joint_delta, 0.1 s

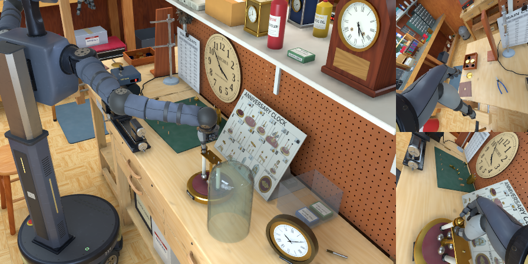R joints 100 121 -98 48 123 -91 -98, 85 -764 178, 1 -1 -100, 91 41 1, 16, tips 15 25 124, 16 68 126, 7 44 73, -10 40 66, -22 39 60. L joints 108 43 -71 102 77 -99 56, 540 175 457, 0 0 -100, -100 0 0, 96, tips 15 12 123, 21 -106 124, 4 -106 125, -13 -107 122, -28 -104 102. Torso joints 720. Base. Camera -1114 -1381 1111, 74 40 -54, 48 -88 0

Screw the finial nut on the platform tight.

R502455488434493431403499t499500500i499500500m500500500l501500499 L501503501503501499501500 B500500500
